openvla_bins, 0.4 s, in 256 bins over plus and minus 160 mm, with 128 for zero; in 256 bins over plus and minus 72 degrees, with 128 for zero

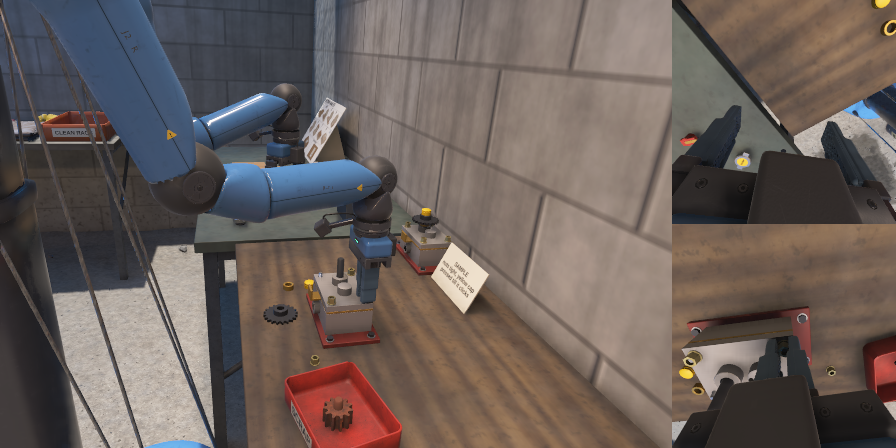R 57 129 868, -5 93 36, 28 36 -89, 12. L -128 -88 1178, -4 93 36, -53 28 -80, 94. Base. Camera 517, 4 -93 -36

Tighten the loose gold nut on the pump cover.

128 128 128 125 211 160 0 128 128 128 128 128 128 255 128 128 128
